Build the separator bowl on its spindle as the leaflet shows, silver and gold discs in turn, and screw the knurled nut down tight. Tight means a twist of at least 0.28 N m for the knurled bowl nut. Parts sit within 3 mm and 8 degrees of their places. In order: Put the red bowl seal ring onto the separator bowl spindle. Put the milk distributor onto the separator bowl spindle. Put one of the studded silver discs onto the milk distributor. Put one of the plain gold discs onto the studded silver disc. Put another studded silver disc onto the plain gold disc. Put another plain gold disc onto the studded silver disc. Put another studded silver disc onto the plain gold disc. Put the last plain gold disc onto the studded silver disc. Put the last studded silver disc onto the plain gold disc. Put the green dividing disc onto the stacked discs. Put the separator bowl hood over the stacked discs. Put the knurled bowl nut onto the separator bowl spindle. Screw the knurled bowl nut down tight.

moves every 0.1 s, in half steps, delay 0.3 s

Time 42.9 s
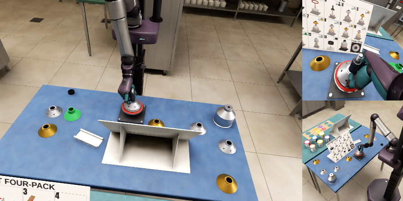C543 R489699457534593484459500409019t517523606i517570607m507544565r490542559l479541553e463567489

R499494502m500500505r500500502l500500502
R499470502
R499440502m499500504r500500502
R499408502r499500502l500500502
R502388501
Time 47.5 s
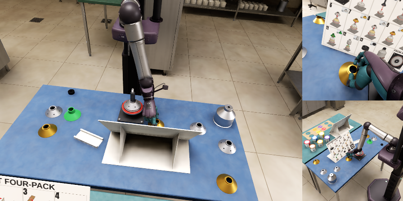C543 R525717437537593495486500401017t517524606i517569607m507544570r490540562l479539556e483587480

R478394516500510500500t500506498i500495498m500500497r500501497l500501498
R466388522500514500500t500504499i500496499m500501498l500501498
R456386527500516500500l500501499
R448388531500518500500t501505498i501495498m500501499r499502499l500501499
R443390535500520500500t501506498
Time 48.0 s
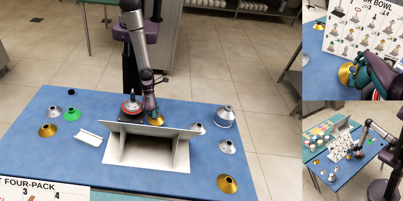C543 R523703438537593493483500401017t517524606i517569607m507544565r490540558l479540553e483573485

R441394538500520500500i501494498
R436400541500518500500t500507498
R427410545500518500500m500500499r500501499
R417434549501516498500
R410458555501514498500
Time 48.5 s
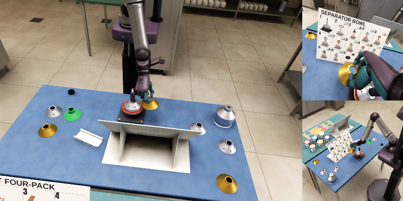C543 R512679444536593488470500405017t517525607i517569608m507545563r490542556l478541551e481550501

R415482551
R431494543500506500500t501504498i501495498
R456500527t501503499i500497499m500500501r500500501
Rm500499503r500499502l501500501
Rr500499502l501499502
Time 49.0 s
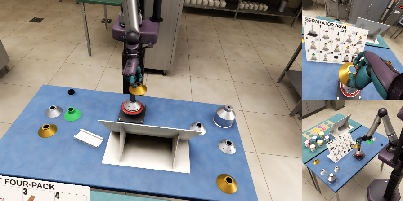C543 R493666455534593484459500409017t516525607i517569608m507545562r490543556l478541551e471536516

Rm500499502r500499502
hold
hold
hold
R498500503
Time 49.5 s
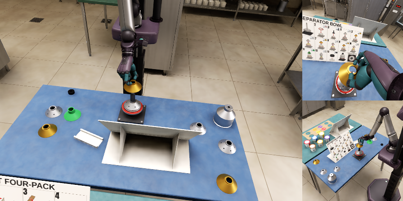C543 R490666457534593484458500409017t517525607i517569608m507544566r490542559l479540553e469536517

R496500502
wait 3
R500524503
R500550503
R500576503
R500584503
R499582504
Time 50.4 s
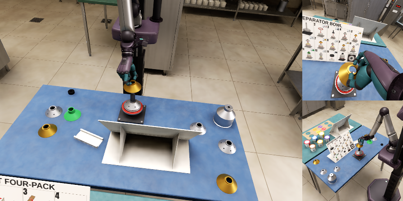C543 R489667457534593484458500409017t517525607i517569608m507544566r490542559l479540553e468537516

R499574504
R498570503
R498570503
R498564503
R498552503
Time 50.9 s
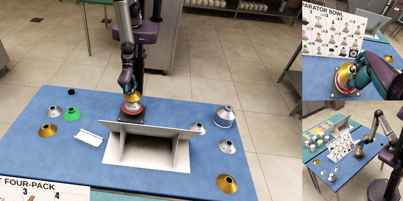C543 R490685457534593484458500409017t517525607i517569608m507544566r490542559l479540553e465554497

R499532502499500502500t500503499i501497498m500500501
hold
Rl500500501
Rt499503499
hold
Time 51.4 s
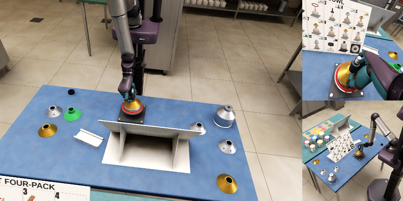C543 R490697457534593484458500409017t517525607i517569608m507544566r490542559l479540553e464564491

Rt499502500i500498500
Rt500501500i500499500
Rt500499500i500501500
Rt500496500i500503500
Rt500494501i500506500
Rt499494500i499506500m500500503r500499503l500500502
Rm500500506r500498503l501498503
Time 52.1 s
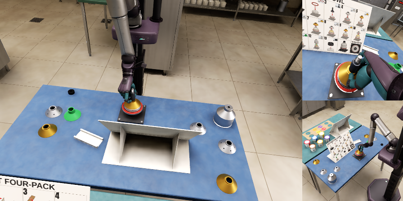C543 R490697457534593484458500409017t517524607i517569607m507544566r490542559l478540554e465565490

Ri499502500m500500506r500498503
R499494502m500499505r500499503l501499503
R499470502m499501505
R500440503r500500502
R502406501m500501503l500501501
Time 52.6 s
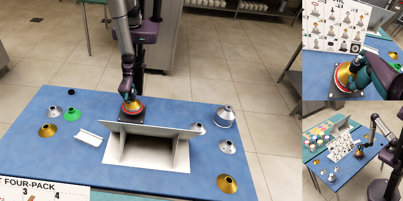C543 R489697457534593484458500409028t516517607i516576607m507543571r490540562l479539557e465565490

R500388503m500500501r500501501
R492392501r500501501
R476414502m500500498
R444450500501502498500
R416480498501506498500m500499498
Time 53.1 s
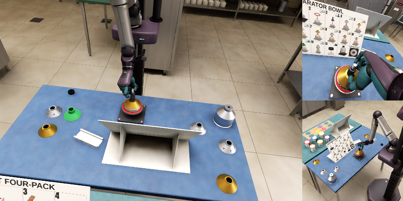C543 R489681457534593483458499409028t516517607i516576607m506544577r490540565l479539559e466547504

R390506499501512498500
R376518498500518500500
R370528501500524500500
R369532500500528500500
R372534500500532500500
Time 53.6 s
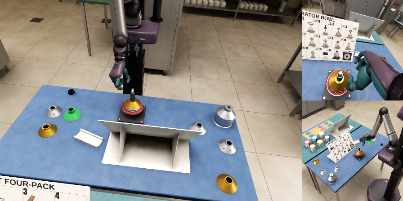C543 R477673457534593483455500411028t516517607i516576607m506543575r490540566l479539560e459542512

R370534498499534502500
R373534498499534502500
R372536500500536500500
R373534498500536500500
R371534497500538500500
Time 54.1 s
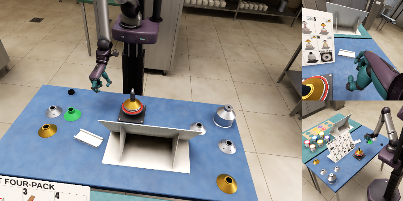C543 R449680455530593476437500422028t516517607i516576607m506543574r490540566l479539560e444548511

R373534498499536502500
R373534498499536502500
R373534498500534503500
R373534498500534503500
R374534497500530500500
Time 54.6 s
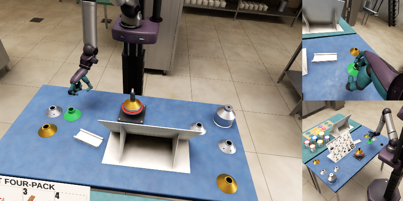C543 R420688454523592469419500442028t516517607i516576607m506543574r490540566l479539560e434556510

R376536498500528500500
R383546498500524500500
R398558498499520502500
R427568500
R457566500
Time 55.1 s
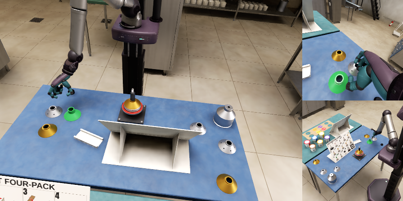C543 R389697453514593465406501465028t516517607i516576607m506543574r490540566l479539560e424569508

R482546501
R496522502
hold
hold
hold
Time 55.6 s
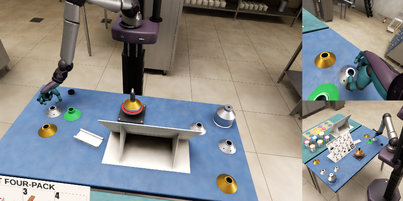C543 R376710452511592464404500471028t516517607i516576607m506543574r490540566l479539560e418581506

hold
hold
R504498501
hold
R504498501
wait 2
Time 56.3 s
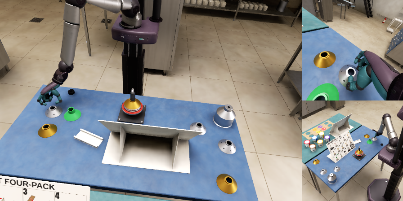C543 R376711452511592464404500471028t516517607i516576607m506543574r490540566l479539560e418582506

hold
R502514501
R502530501
R500538503
R500534503
R500520503
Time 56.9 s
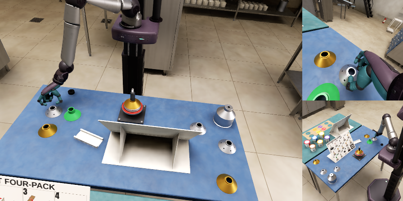C543 R377712452511592463404500471028t516517607i516576607m506543574r490540566l479539560e419582506

hold
hold
hold
Rt501505500i501495501
Rt502512500i501489501
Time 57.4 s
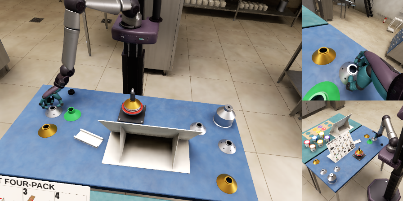C543 R377717452511592463404500471028t516517607i516576607m506543574r490540566l479539560e417588505

Rt502510500i501492500
Rt500501499i500499499m500500499
Rt499502498i500498498m500500497r500500497l500500497
hold
R502494501t501504499i501495499m501500497r500500497
R502478501t501503500i500497500m501500497r500500497l501501498
